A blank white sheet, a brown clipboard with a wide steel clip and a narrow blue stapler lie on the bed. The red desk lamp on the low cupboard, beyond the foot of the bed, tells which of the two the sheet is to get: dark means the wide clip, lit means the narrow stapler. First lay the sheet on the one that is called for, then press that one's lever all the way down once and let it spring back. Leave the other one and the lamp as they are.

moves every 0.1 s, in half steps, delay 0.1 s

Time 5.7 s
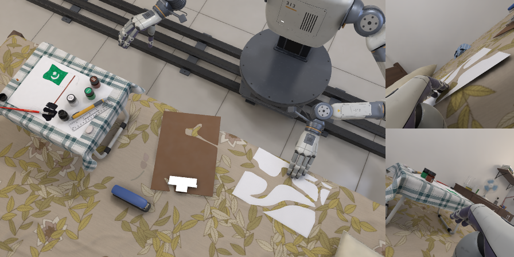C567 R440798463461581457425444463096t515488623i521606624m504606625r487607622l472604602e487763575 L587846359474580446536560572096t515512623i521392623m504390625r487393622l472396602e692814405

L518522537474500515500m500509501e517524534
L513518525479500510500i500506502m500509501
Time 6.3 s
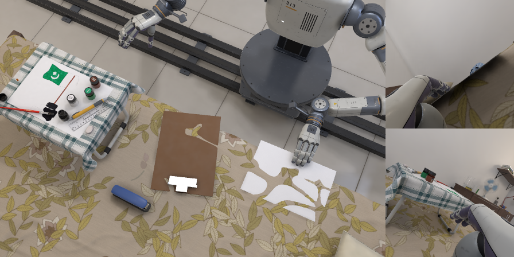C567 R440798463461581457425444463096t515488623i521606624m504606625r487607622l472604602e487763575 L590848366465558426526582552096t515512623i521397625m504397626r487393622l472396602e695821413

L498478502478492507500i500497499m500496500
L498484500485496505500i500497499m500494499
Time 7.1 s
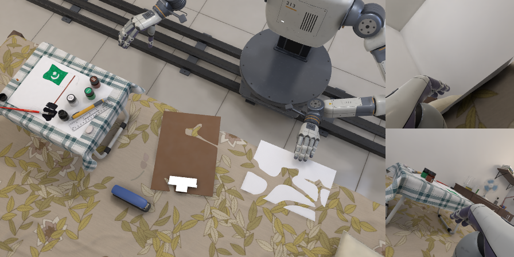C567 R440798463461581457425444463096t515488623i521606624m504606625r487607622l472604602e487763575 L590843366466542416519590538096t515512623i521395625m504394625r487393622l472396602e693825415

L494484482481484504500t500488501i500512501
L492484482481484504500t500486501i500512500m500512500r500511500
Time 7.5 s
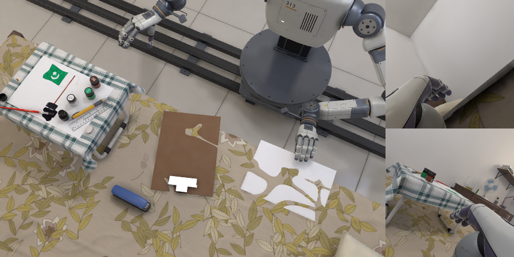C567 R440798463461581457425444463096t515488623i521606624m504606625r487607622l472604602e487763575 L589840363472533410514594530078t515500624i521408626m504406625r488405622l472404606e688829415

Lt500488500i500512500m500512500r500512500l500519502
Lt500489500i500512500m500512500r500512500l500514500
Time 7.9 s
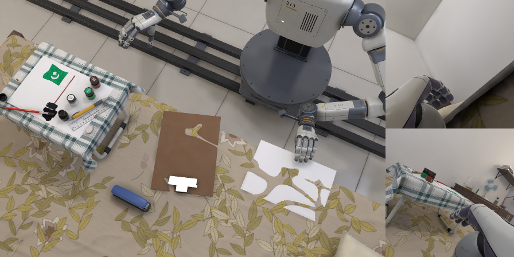C567 R440798463461581457425444463096t515488623i521606624m504606625r487607622l472604602e487763575 L589839361475530408513595528047t515485625i521423625m504422625r488421622l472425609e686829415

Lt500491500i500511500m500512500r500512500l500505500
Lt500490500i500506500m500505500r500505500l500504500
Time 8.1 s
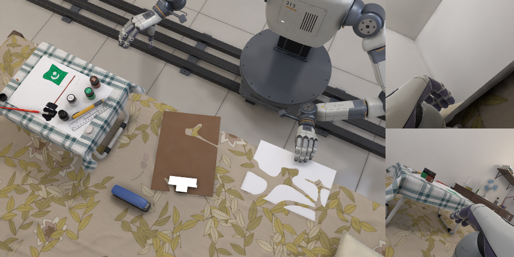C567 R440798463461581457425444463096t515488623i521606624m504606625r487607622l472604602e487763575 L589839361475530408513595528034t515479625i521431626m504429625r488429622l472431609e686829415

Lt500496500i500506500m500506500r500506500l500505500
Lt500495500i500505500m500505500r500506500l500505500
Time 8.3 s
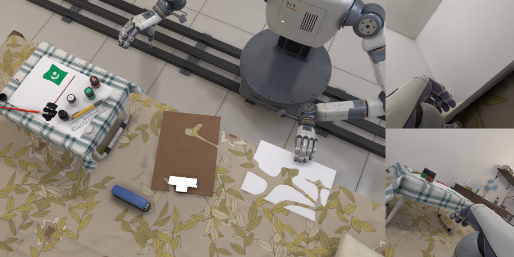C567 R440798463461581457425444463096t515488623i521606624m504606625r487607622l472604602e487763575 L589839361475531408513595528022t515473625i521437626m504436626r488435622l472433609e686829415

Lt500495500i500506500m500506500l500505500
Li500506500m500506500r500506500l500505500
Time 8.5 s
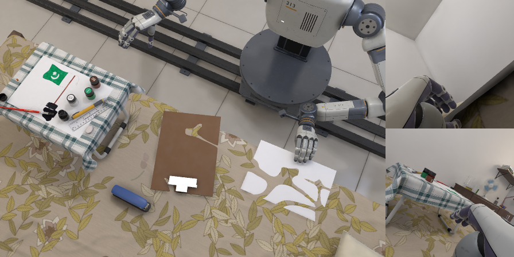C567 R440798463461581457425444463096t515488623i521606624m504606625r487607622l472604602e487763575 L589839361475531408513595528017t515471625i521440626m504438626r487438622l472436609e686829415

Lt500495500i500506500m500506500r500506500l500505500
Lt500495500i500506500m500506500r500506500l500505500
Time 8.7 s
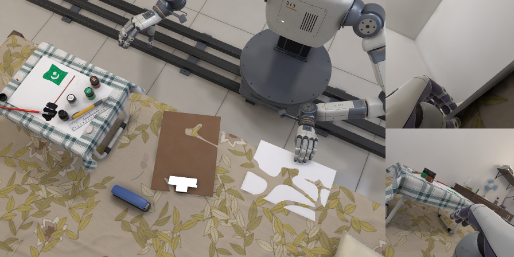C567 R440798463461581457425444463096t515488623i521606624m504606625r487607622l472604602e487763575 L589839361475531408513595528010t515467625i521443626m504442626r487441622l472440609e686829415

Lt500494500i500507499m500506500r500506500l501505500
Lt500494500i500504499m500506500r500506500l501505500
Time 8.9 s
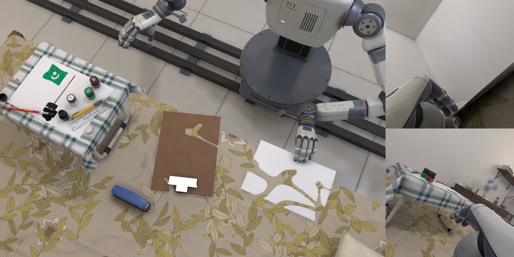C567 R440798463461581457425444463096t515488623i521606624m504606625r487607622l472604602e487763575 L589839362475530408513595528004t515465625i521446626m504446626r487446622l472443609e686829415

Lt500494500i500502499m500506500r500506499l500505500
Lt500493499l500505500
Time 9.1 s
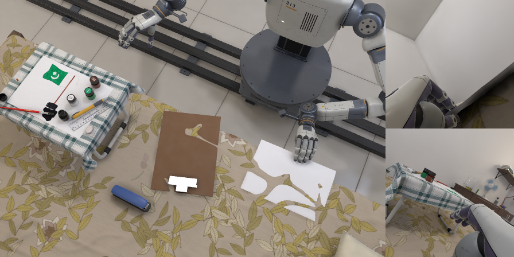C567 R440798463461581457425444463096t515488623i521606624m504606625r487607622l472604602e487763575 L589839362475530408513595528000t515462625i521447626m504449626r487449622l473446609e686829415

Lt500492499
Lt500494498i500503499m500504498
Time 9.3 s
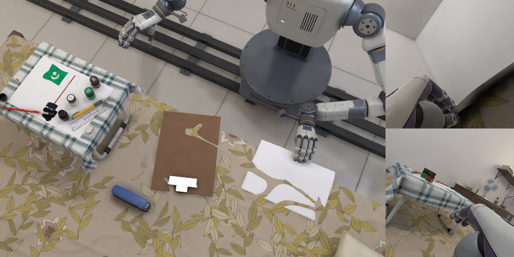C567 R440798463461581457425444463096t515488623i521606624m504606625r487607622l472604602e487763575 L589839362475530408513595528000t515461626i521447626m504450627r487453621l472449609e686829415

Lt501484494i499509497m501507496
Lt503473488i498515494m501510494
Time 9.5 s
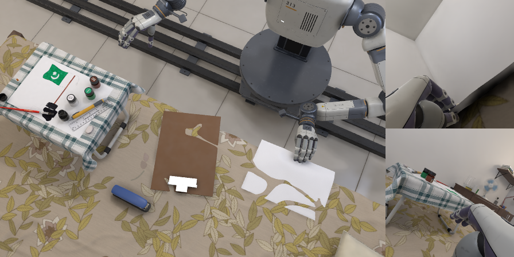C567 R440798463461581457425444463096t515488623i521606624m504606625r487607622l472604602e487763575 L589839362475530408513595528000t515460626i521447626m504450627r487453621l472451609e686829415

Lt504467484i498518492m501512494
Lm501511494
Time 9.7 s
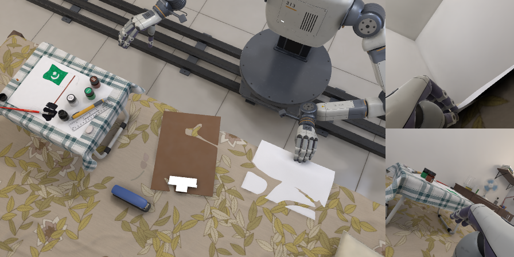C567 R440798463461581457425444463096t515488623i521606624m504606625r487607622l472604602e487763575 L589838362475530408513595528000t515459625i521447626m504451627r487453621l472451609e686829415

hold
hold
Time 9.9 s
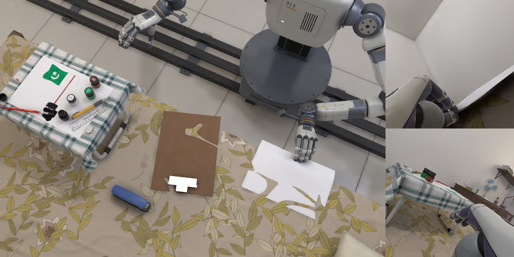C567 R440798463461581457425444463096t515488623i521606624m504606625r487607622l472604602e487763575 L589838362475530408513595528000t515458625i521447626m503451626r487453621l472451609e686829415

hold
hold
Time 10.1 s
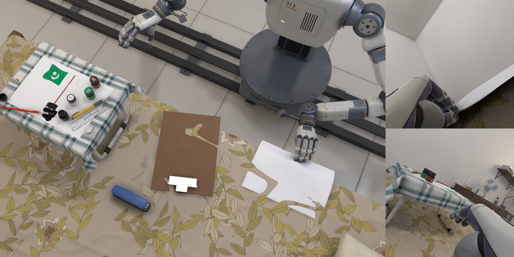C567 R440798463461581457425444463096t515488623i521606624m504606625r487607622l472604602e487763575 L589838362475530408513595528000t515458625i521447626m504451627r487453621l472451609e686829415

L497478495500504500500e505486487
L495448493500506500500e513474480
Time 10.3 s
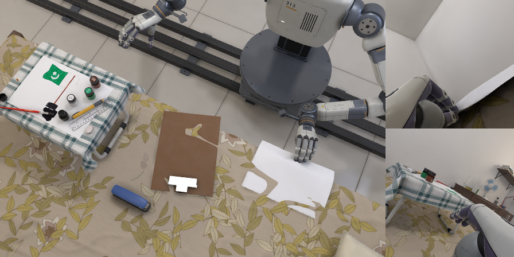C567 R440798463461581457425444463096t515488623i521606624m504606625r487607622l472604602e487763575 L589838362475530408513595528000t515458625i521447626m505451627r487453621l472451609e686829415

L496416489500508500500e520462476
L496400489500510500500e522456476
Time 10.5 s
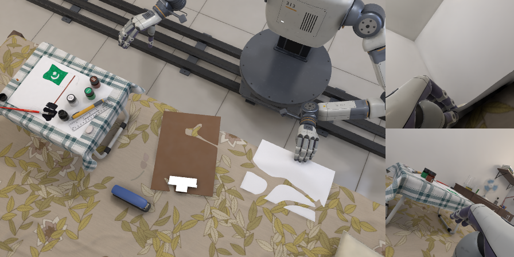C567 R440798463461581457425445463096t515488623i521606624m504606625r487607622l472604602e487763575 L589834361473530409514595527000t515458625i521448626m505451627r487453621l472451609e688827412

L496390489500512500500e522452474
L492390490500512500500e516454475
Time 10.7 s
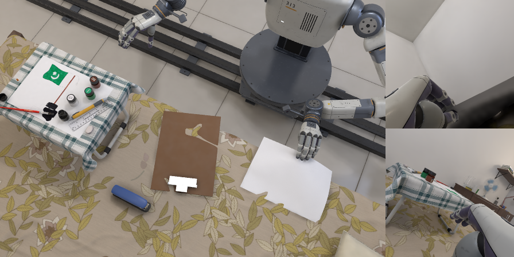C567 R440798463461581457425444463096t515488623i521606624m504606625r487607622l472604602e487763575 L588824360470530410515595527000t515458625i521447626m505451627r487453621l472451609e690822410

L479396495500514500500e502462474
L461404500500516500500e486470470
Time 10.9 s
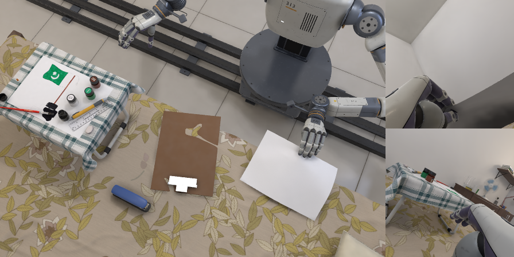C567 R440798463461581457425444463096t515488623i521606624m504606625r487607622l472604602e487763575 L587812359466531411516595527000t515458625i521447626m505451627r487453621l472451609e692818407

L441422507498526502500t504470485e478478471
L425440514498534502500e472482471
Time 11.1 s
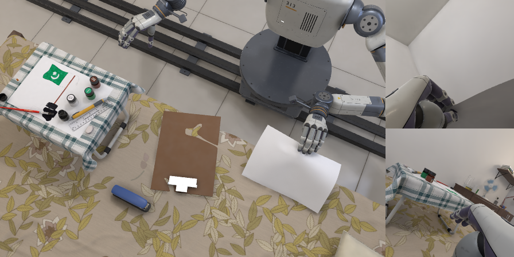C567 R440798463461581457425444463096t515488623i521606624m504606625r487607622l472604602e487763575 L584802359461531413518595526000t515457625i521447626m505451627r487453621l472451609e690814404

L414460520500536502500e461492473
L405472522500536502500e449500472
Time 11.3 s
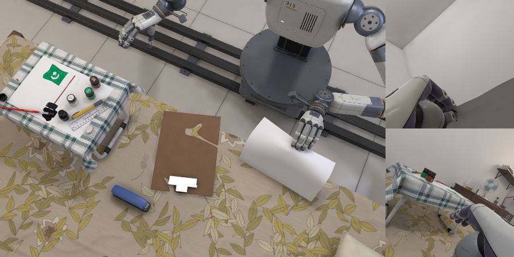C567 R440798463461581457425444463096t515488623i521606624m504606625r487607622l472604602e487763575 L575795360451530418520595523000t515457625i521447626m505451627r487453621l472451609e687812401

L400480525497536503500e442504475
L400482525497536503500e438504476
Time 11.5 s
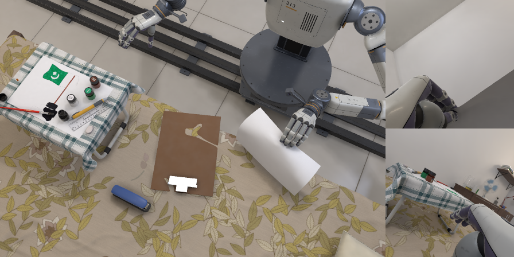C567 R440798463461581457425444463096t515488623i521606624m504606625r487607622l472604602e487763575 L565792363441529425522595520000t514457624i521447626m505450627r487453621l472451609e682812398

L398484525500536502500e435504477
L396492524500536502500e431506480
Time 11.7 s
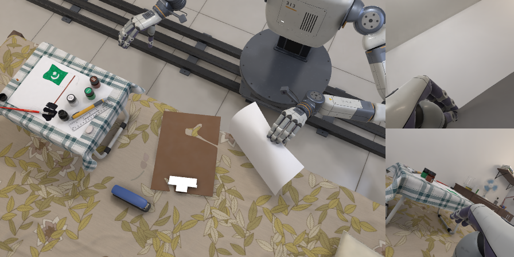C567 R440798463461581457425444463096t515488623i521606624m504606625r487607622l472604602e487763575 L555790366432528432523596516000t514457624i521447626m505450627r487453621l472451609e676813396

L396500524500536502500e427508486
L396506524500536500500e424512491
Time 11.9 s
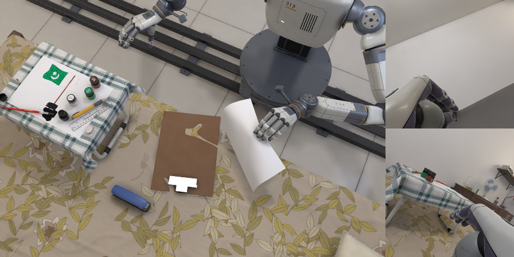C567 R440798463461581457425444463096t515488623i521606624m504606625r487607622l472604602e487763575 L544788368424527441525596513000t514457624i521447626m505450627r487453621l472451609e669813393

L398512525500534500500e422518499
L399518523500534500500
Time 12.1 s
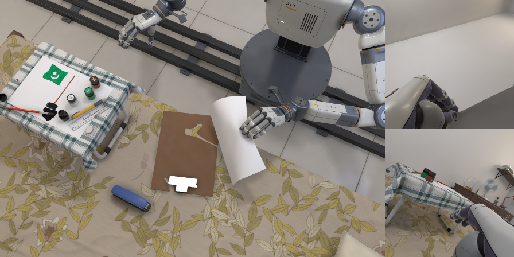C567 R440798463461581457425444463096t515488623i521606624m504606625r487607622l472604602e487763575 L533789371417527452526596509000t514457624i521447626m505450627r487453621l472451609e661814392

L407522520500530500500
L418520519500528500500
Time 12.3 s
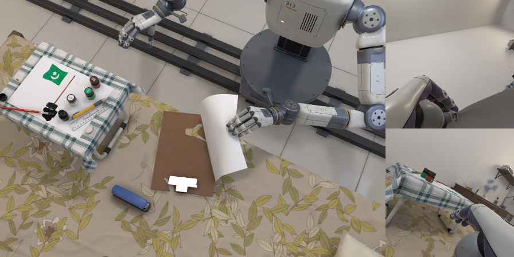C567 R440798463461581457425444463096t515488623i521606624m504606625r487607622l472604602e487763575 L522790374411527462527596506000t514457624i521447626m505450627r487453621l472451609e652817393

L427516517500524500500
L443520510500520498500e394598608
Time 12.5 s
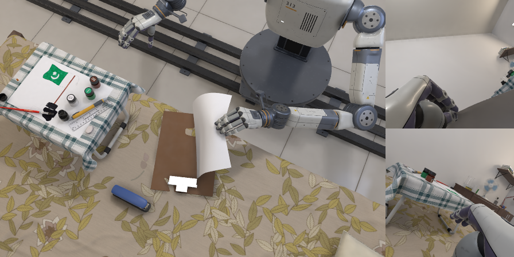C567 R440798463461581457425444463096t515488623i521606624m504606625r487607622l472604602e487763575 L513792377408527471527596503000t514457624i521447626m505450627r487453621l472451609e643822397

L460524505500516498500e405576604
L466522507500518500500e424538573
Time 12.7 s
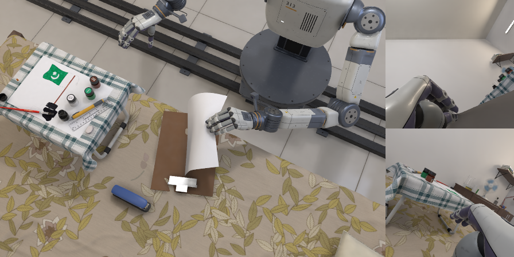C567 R440798463461581457425445463096t515488623i521606624m504606625r487607622l472604602e487763575 L506794378406528478528596501000t514457624i521448626m505450627r487453621l472451609e632832407

L465522509500518500500
L473544510501516494500
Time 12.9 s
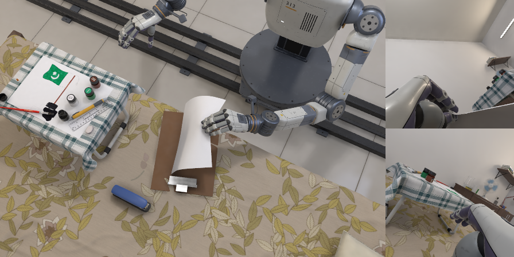C567 R440798463461581457425444463096t515488623i521606624m504606625r487607622l472604602e487763575 L503796379405528484528596499000t514457624i521448626m505450627r487453621l472451609e624837415

L486570507499514487500
L510588500498510481500
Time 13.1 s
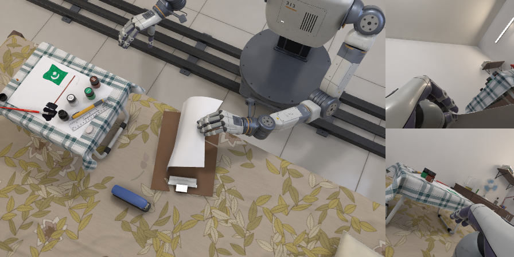C567 R440798463461581457425444463096t515488623i521606624m504606625r487607622l472604602e487763575 L499800380405529490529596498000t514457624i521448626m505449627r487453621l472451609e620837418

L532592495498506479500
L536582494497504477500
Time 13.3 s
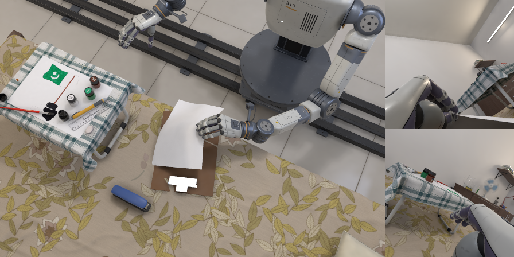C567 R440798463461581457425444463096t515488623i521606624m504606625r487607622l472604602e487763575 L500809381406535494535594496000t514457624i521448626m505449627r487453621l472451609e622837418

L528570496495502474500
L517556498497500477500e536492475
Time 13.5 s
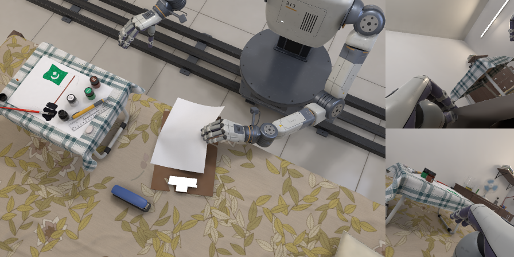C567 R440798463461581457425444463096t515488623i521606624m504606625r487607622l472604602e487763575 L504818380409542494542590494000t514457624i521448626m505449628r487453621l472451609e627839416

L513548499498500479500e527492479
L508538500498500483500
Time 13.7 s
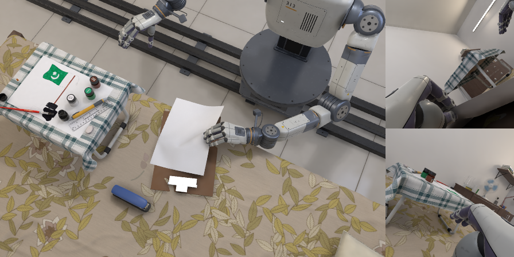C567 R440798463461581457425444463096t515488623i521606624m504606625r487607622l472604602e487763575 L506825380413550494550586493000t514457624i521448626m505449628r487453621l472451609e631838414

L508528500499500487500
L504516499500500492500
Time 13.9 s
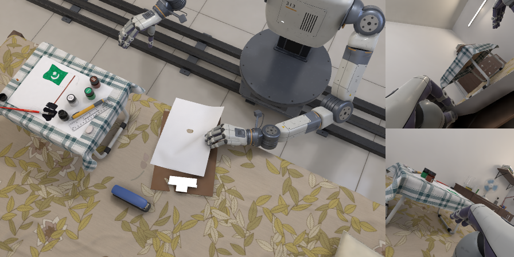C567 R440798463461581457425444463096t515488623i521606624m504606625r487607622l472604602e487763575 L507829380417555493555583492000t514457624i521448626m505449628r487453621l472451609e633837412

L502506498
hold
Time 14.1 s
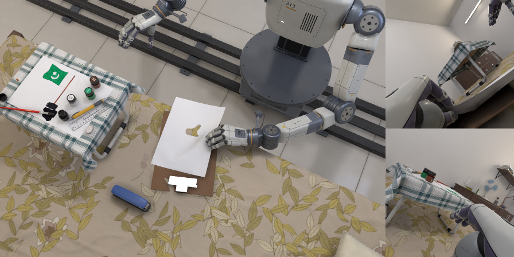C567 R440798463461581457425444463096t515488623i521606624m504606625r487607622l472604602e487763575 L508831380419558493558581492000t514457624i521448626m505449628r487453621l472451609e635836411

hold
hold
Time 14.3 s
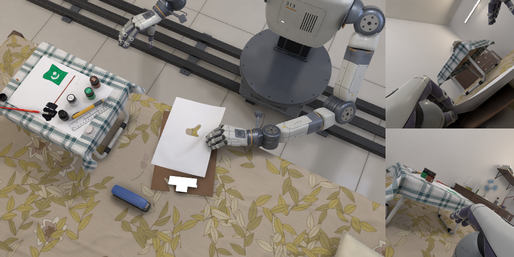C567 R440798463461581457425444463096t515488623i521606624m504606625r487607622l472604602e487763575 L508832380419558493558581492000t514457624i521448626m505449628r487453621l472451609e635836410

hold
hold
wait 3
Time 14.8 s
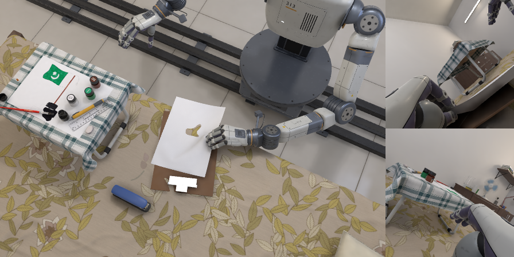C567 R440798463461581457425444463096t515488623i521606624m504606625r487607622l472604602e487763575 L508832380419558493558581492000t514457624i521448626m505449628r487453621l472451609e635836410

hold
hold
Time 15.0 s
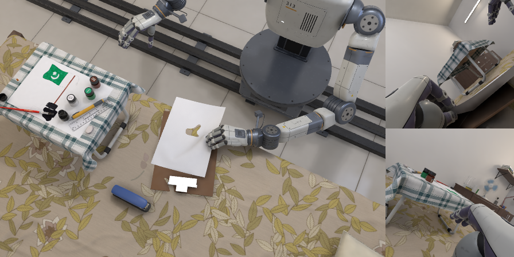C567 R440798463461581457425444463096t515488623i521606624m504606625r487607622l472604602e487763575 L508832380419558493558581492000t514457624i521448626m505449628r487453621l472451609e635836410

hold
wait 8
L498500500500494500500
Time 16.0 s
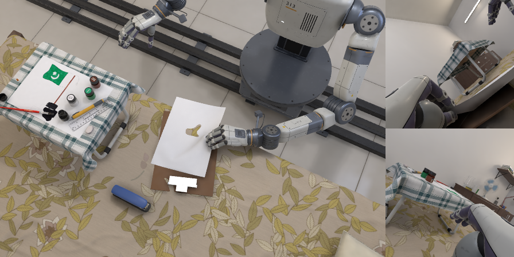C567 R440798463461581457425444463096t515488623i521606624m504606625r487607622l472604602e487763575 L508831380419558493558581492000t514457624i521448626m505449628r487453621l472451609e635836410

L498500500500488500500
L498500500500482500500e516494491
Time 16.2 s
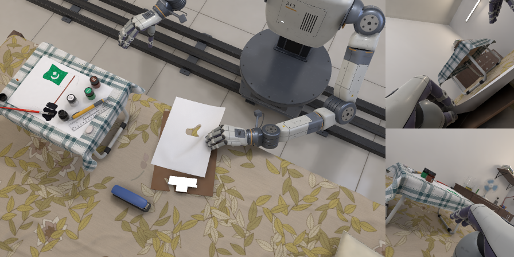C567 R440798463461581457425444463096t515488623i521606624m504606625r487607622l472604602e487763575 L508832380419558491559581494000t514457624i521448626m505449628r487453621l472451609e635836410

L498500502500480500500e513500499
L497500505500482502500
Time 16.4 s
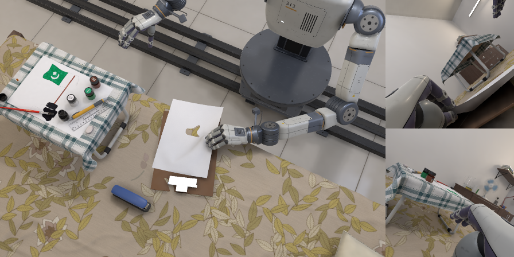C567 R440798463461581457425444463096t515488623i521606624m504606625r487607622l472604602e487763575 L508832379420558486559581498000t514457624i521448626m505449628r487453621l472451609e637835409

L500500502500484500500e490528535
L500500500500490500500
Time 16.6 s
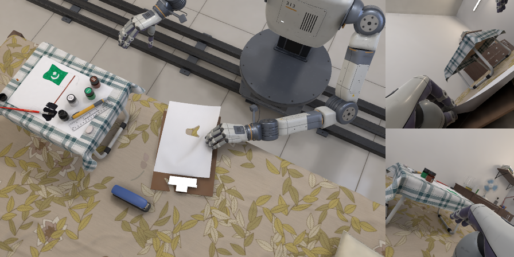C567 R440798463461581457425444463096t515488623i521606624m504606625r487607622l472604602e487763575 L507832380421558481558581501000t514456624i521448626m505449628r487453621l472451609e637836411

L500500498
hold
